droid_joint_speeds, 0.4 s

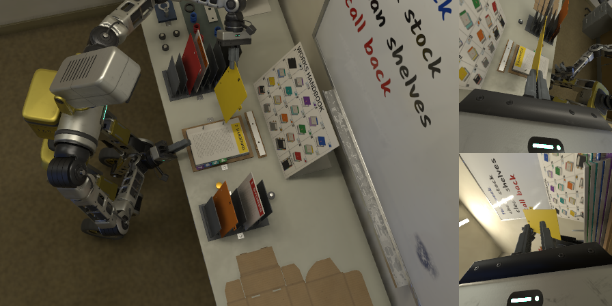R joints 25 19 -98 87 -103 -77 39, 351 43 111, 80 40 45, 36 28 -89, 18. L joints 71 68 -58 86 124 -81 -38, 478 281 304, 13 -73 -67, -85 -43 30, 1. Torso joints 397. Base. Camera 501 -643 1916, 1 35 -94, 99 15 6

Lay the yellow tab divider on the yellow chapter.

[0.04, -0.16, -0.05, -0.35, -0.49, -0.52, 0.36, 0.80, 0.17, -0.17, -0.16, 0.50, 0.08, 0.25, 1.17, 1.00, -0.003, 0.000, 0.000, 0.000]
